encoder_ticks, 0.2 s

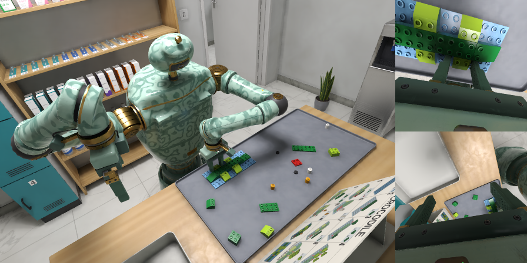R joints 159 60 -109 95 -130 159 -105, 440 -365 1152, -1 -1 -100, -96 29 0, 110. L joints 97 12 -91 122 -134 112 69, 349 -4 831, 0 0 -100, -8 -100 0, 40. Torso joints 202. Base. Camera 855 -390 1542, -66 42 -62, 61 78 -13
3857,2726,812,3125,570,3857,851,110,3153,2180,1009,3434,518,3321,2836,40,202,0,0,2048

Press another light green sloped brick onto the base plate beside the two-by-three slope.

3856,2726,813,3125,570,3857,851,110,3153,2180,1009,3433,519,3321,2835,45,202,0,0,2048
